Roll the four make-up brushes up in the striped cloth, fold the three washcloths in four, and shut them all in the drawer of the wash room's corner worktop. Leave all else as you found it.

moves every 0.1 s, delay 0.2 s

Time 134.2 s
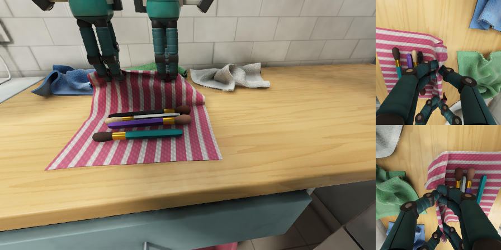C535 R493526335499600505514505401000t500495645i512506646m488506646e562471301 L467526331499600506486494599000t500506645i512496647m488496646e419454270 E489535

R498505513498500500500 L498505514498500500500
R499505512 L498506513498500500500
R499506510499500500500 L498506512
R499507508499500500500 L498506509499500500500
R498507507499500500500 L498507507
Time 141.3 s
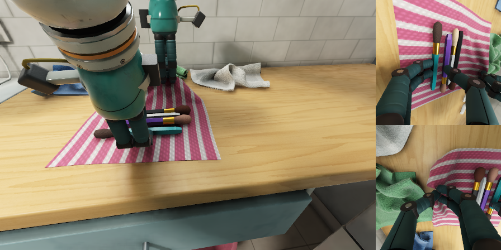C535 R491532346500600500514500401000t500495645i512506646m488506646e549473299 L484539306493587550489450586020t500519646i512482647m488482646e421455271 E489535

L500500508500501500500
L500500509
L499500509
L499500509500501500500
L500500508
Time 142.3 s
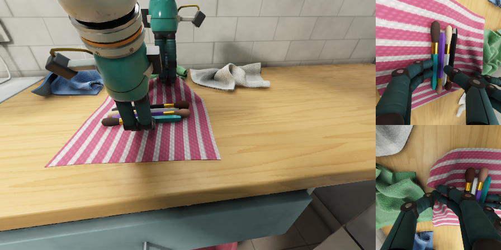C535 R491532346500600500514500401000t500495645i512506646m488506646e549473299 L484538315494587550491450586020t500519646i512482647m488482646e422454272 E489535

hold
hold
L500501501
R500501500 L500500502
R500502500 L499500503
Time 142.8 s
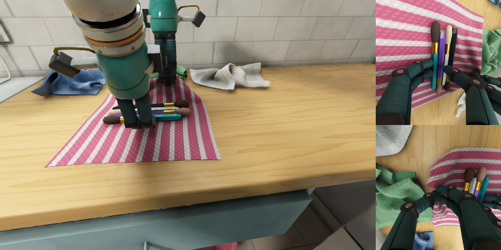C535 R491532346500600500514500401000t500495645i512506646m488506646e549473299 L484538316494587550491450586020t500519646i512482647m488482646e422454272 E489535

R500502501 L499500505
R500503501500501500500 L499500507
R501504500 L500500508
R501505500500501500500 L500500509
R501506501 L500500509
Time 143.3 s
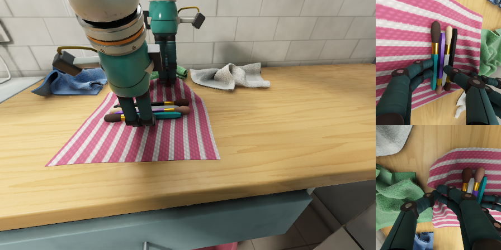C535 R491533346500600500513500401000t500495645i512506646m488506646e549474299 L483538318494587550491450586020t500519646i512482647m488482646e422455272 E489535

R500506500500501500500 L499500509e502498500
R501505500500502499500 L499500508e502498500
R501503501 L499499507e501499500
R500503500 L499501506e500501500
R500501500 L500500504
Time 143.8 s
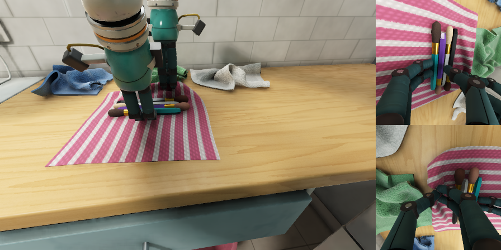C535 R491536346500600500511500401000t500495645i512506646m488506646e549475298 L483538323494587550491450586020t500519646i512482647m488482646e423455272 E489535

L500500502
hold
hold
hold
hold
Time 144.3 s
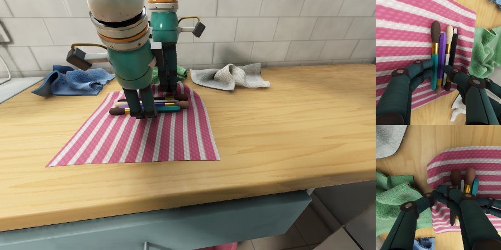C535 R491537346500600500511500401000t500495645i512506646m488506646e548476298 L483539325494587550491450586020t500519646i512482647m488482646e423455272 E489535

hold
hold
hold
L500499500t500505500i500495500m500495501
L500498500
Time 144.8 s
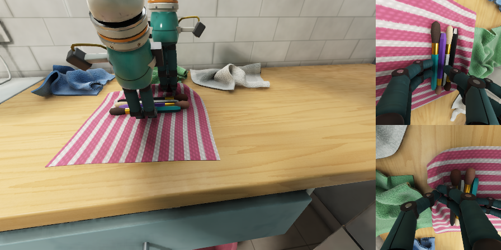C535 R491537346500600500511500401000t500495645i512506646m488506646e548476298 L483539325494587550491450586020t500519646i512482647m488482646e423455272 E489535

L500496500499501500500i500496500m500496500
L499494499
L498492498498500499500
L497491498497500499500
L494491501496500500500
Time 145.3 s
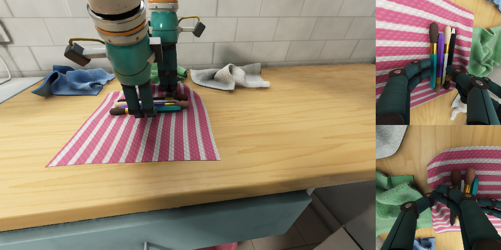C535 R491537346500600500511500401000t500495645i512506646m488506646e548476298 L483537325495587549491451587029t500524646i512477647m488478647e423454272 E489535

L490492503494500500500
L485493504492500499500
L482494504491500499500
L480495506490500499500
L481495508490500499500
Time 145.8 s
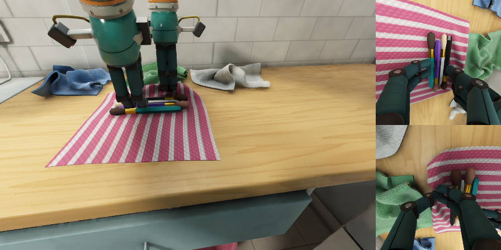C535 R491537346500600500511500401000t500495645i512506646m488506646e548476298 L478533325496592540491460591030t500524646i512477647m488477646e419451270 E489535

L483496510490500499500
L486498513490500499500
L490501517490500500500
L493502520490500500500
L494502521491500499500
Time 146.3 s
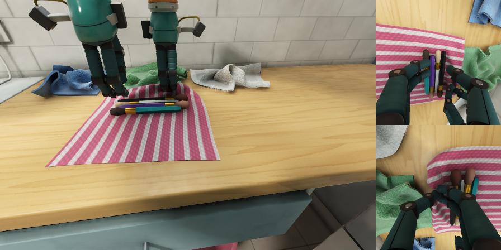C535 R491537346500600500511500401000t500495645i512506646m488506646e548476298 L468531329498598522490478597030t500524646i512477647m488477646e416452269 E489535

L494503520491500499500
L495503518492500500500
L496502515494500500500
L497500509497500499500
L498500504499500500500
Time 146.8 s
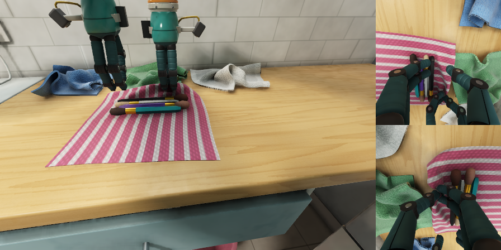C535 R491537346501600500511500401000t500495645i512506646m488506646e548476298 L465532339499600504490496599030t500524646i512477647m488477646e428459274 E489535

hold
L500501501
R500500500
hold
hold
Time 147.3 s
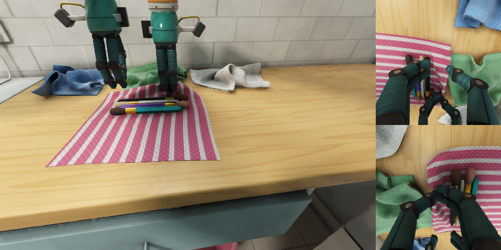C535 R491537346500600500511500401000t500495645i512506646m488506646e548476298 L464532342500600500490500599030t500524646i512477647m488477646e432461275 E489535

hold
L500501501
L500504503
L500507504501500500500
L500509505502500500500
L500509506502500500500
L500509505
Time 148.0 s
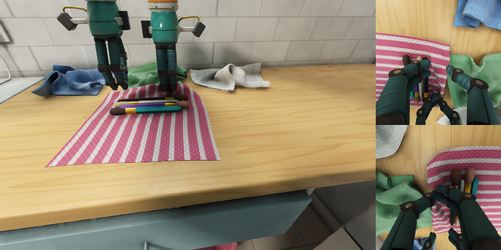C535 R491537346500600500511500401000t500495645i512506646m488506646e548476298 L464534343500600501490499599030t500524646i512477647m488477646e433463276 E489535

L500509504501500500500
L500508503
L500506502501500500500
L500505501
L500504500
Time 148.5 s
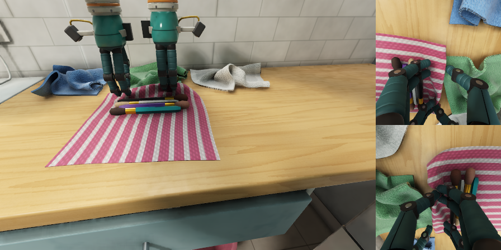C535 R491537346500600500511500401000t500495645i512506646m488506646e548476298 L464539345500600503490497599030t500524646i512477647m488477646e435466276 E489535

hold
hold
L500500500
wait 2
L500500499t500494500i500505500m500505500
L500500498
L500500498t500494500i500505500
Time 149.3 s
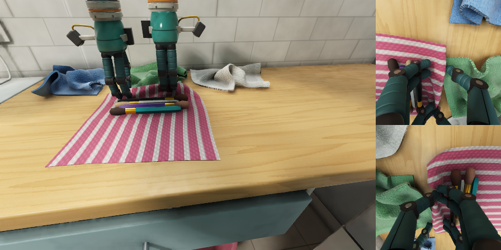C535 R491537346500600500511500401000t500495645i512506646m488506646e548476298 L464540346500600504490496599030t500524646i512477647m488477646e435467276 E489535

L500500498t500494500i500505500m500505500
L500500498499500500500t500494500i500505500m500505500
Lt500494500i500505500
L501500498499500500500t500494500i500505500m500505500
Lt500494500i500505500m500505500
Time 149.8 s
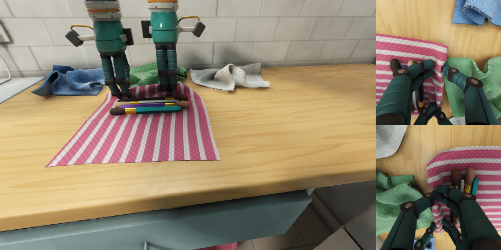C535 R491537346500600500511500401000t500495645i512506646m488506646e548476298 L464541345500600503490497599014t500515646i512484647m488484646e434467276 E489535

L500500498499500500500t500494500i500505500m500505500
L500500498498500500500t500494500i500506500m500505500
L500500498497500500500t500494500i500506500m500505500
L501500499497500500500i500506500m500505500
Li500507499m500506500
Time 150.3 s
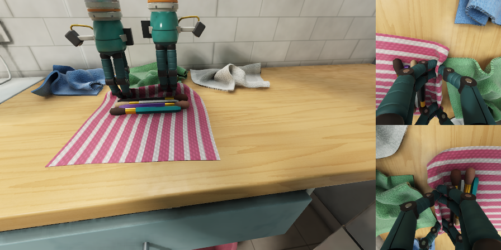C535 R491537346500600500511500401000t500495645i512506646m488506646e548476298 L464540344500600502490498599000t500507646i512490647m488490647e435467276 E489535

Lt500497498i500508498m500507499
Lt500495498i500505498m500505499
Lt500485493i500512495m500510495
Lt500476486i500518490m500516491
Lt500469480i500524486m500522487
Lt500470481
hold
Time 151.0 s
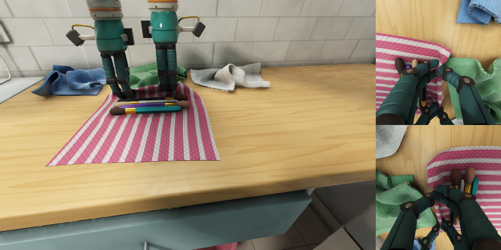C535 R491537346500600500511500401000t500495645i512506646m488506646e548476298 L465540343500600498490501599000t500505647i512494648m488494647e437467276 E489535

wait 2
L499499499
R500499499501500500500 L500498499501500500500
L500497499502500500500
R501499499502500501500 L500496498503500500500
R500499498 L500496497503500500500
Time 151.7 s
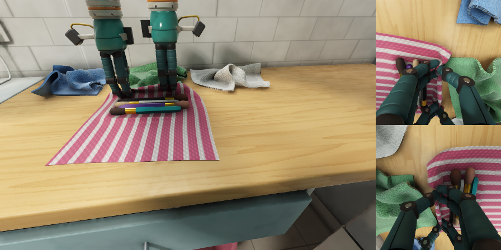C535 R491536346500600501511501401000t500495645i512506646m488506646e549476298 L465540343500600500490500599000t500505646i512494648m488495647e436467276 E489535

R500498497502500500500 L501495496503500500500
R500498496503500500500 L500495495504500500500
R501498495504500500500 L500495495505500500500
R501498494505500501500 L501495494505500501500
R501497494505501501500 L501495494505500501500
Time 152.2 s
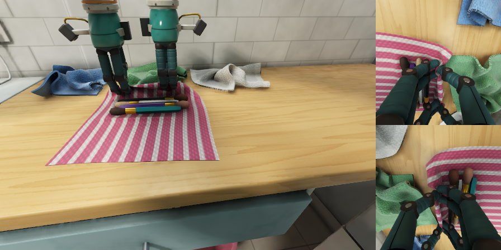C535 R491536344500600505511505401000t500495645i512506646m488506646e553476299 L465537341499600507490493599000t500504646i512494648m488495647e429463275 E489535

R501497493505500500500e512495502 L501495494505500500500e489487496
R500497492506500500500 L501496493505500500500e490488495
R500497492506500501500 L501496493505500500500
R501498492505500501500 L501497493505500501500
R501500492506500500500 L501499492506500501500
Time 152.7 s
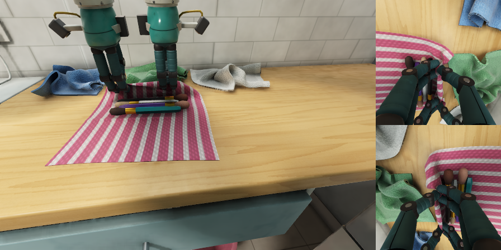C535 R492534341499599516510516402000t500495645i512506646m488506646e560474300 L466535338498599517490483598000t500504646i512494648m488494647e422457272 E489535

R500500492506500500500 L500499492506500500500
R500499492506500501500 L500499491506500500500
R501500492506500501500 L501500492507500501500
R501501492506500500500 L502500492507500501500t500472482
R501501493506500500500 L501501492506500501500
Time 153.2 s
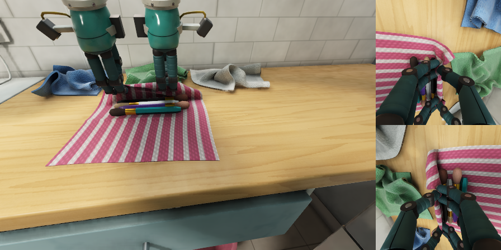C535 R492534336497596527510527404000t500495645i512506646m488506646e566474300 L466534334497596528490472595000t500504646i512494648m488494647e417453269 E489535

R501501493506500501500 L500502492505500500500
R500502492506500501500 L500503493505500500500
R500502492506500501500 L501503494505500501500
R501502493505500500500 L501503494505500501500
R501502494505500500500 L500503494505500500500
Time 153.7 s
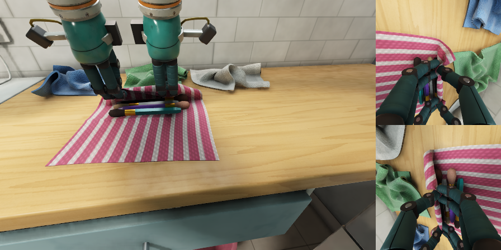C535 R492534332496592538510538408000t500495645i512506646m488506646e569475300 L466535330496592539491461592000t500504646i512494648m488494647e413451267 E489535

R500502495505500500500 L500503494504500500500
R500502496504500500500 L500502495503500500500
R500501497 L500501497502500500500
R500501498501500500500 L500501499
L500501500501500501500
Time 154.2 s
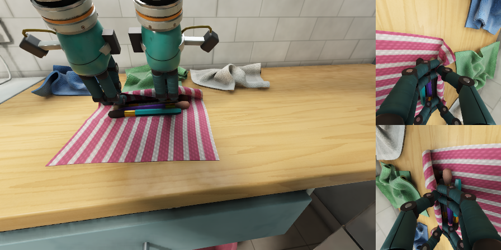C535 R493535330495589546510546412000t500495645i512506646m488506646e570476300 L466536327496589546491454588000t500504646i512494648m488494647e412451266 E489535

R500500500
L501500499500500500500
Le501496500
L500500500
hold
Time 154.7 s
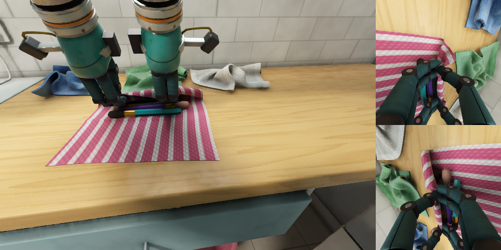C535 R493535329495588546510547412000t500495645i512506646m488506646e570476300 L467536327495588547491453588000t500504646i512494648m488494647e412452266 E489535

Rm500482490 Li500523488m500521489
Rt500513492i500490494m500492495 Lt500484489i500512492m500511493
Rt500491499i500510499m500510500 Lt500508498i500492498m500491499
Rt500475501i500522500m500523501 Lt500526500i500480499m500479500
Rt500471501i500525501m500526501 Lt500527501i500475500m500475501
Rt500480501i500518501m500518501 Lt500522500
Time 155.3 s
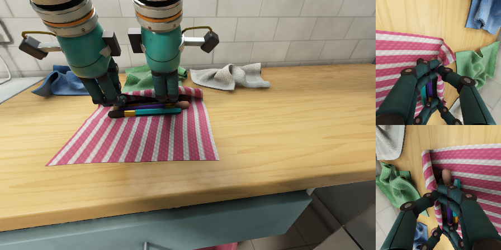C535 R493535329495588546510547412000t500495644i512507646m488507645e570476300 L466536327495588547491453588000t500505645i512493646m488493646e412451266 E489535

Rt500492500i500508500m500507500 Lt500509500i500490500
Rt500499500 Lt500502500m500493500
Li500497500m500494500
R500499500499500500500 L499501500499500500500i500496501
R500498500498500500500 L500500500498500500500m500495501
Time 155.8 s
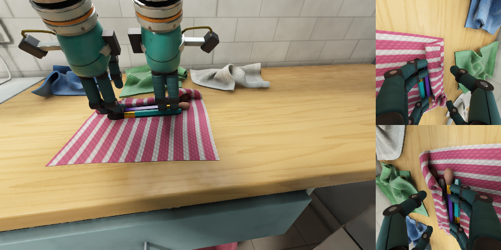C535 R493535329495588546510547412045t500468645i512530646m488530647e570476300 L467536327495588547491453588044t500532646i512471646m488472646e412451266 E489535

R500498501 L500499501
R500499501498500500500 L500499501498500500500m500496501
R500498501496500500500 L499499500496500499500m500497501
R500498501495500500500 L500498501495500499500i500501500m500500501
R500497501493500499500 L500496501493500499500m500503500
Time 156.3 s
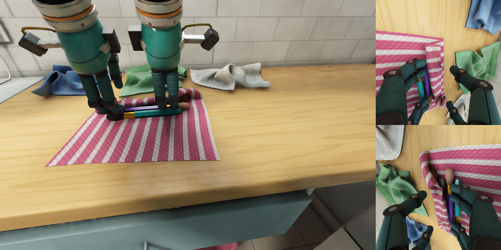C535 R493535329495590544510544411045t500468645i512530646m488530647e570475300 L466536327495590544491456589047t500531646i512468647m488467647e412450266 E489535

R499497501491500499500 L501496501492500499500
R499497501491500499500 L500496501491500499500
R500497501491500499500 L500497500491500499500
R500497502492500499500 L500498501492500500500
R500498501493500500500 L500498501493500500500i500501500
